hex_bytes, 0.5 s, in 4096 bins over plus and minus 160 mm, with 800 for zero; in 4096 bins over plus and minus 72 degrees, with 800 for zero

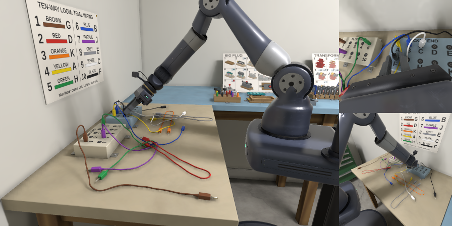R -188 280 870, -72 66 -21, -26 2 97, 24. Base. Camera 349, 0 32 95, 100 1 0

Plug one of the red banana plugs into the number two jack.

8727A76377F97F67FAC88800800800
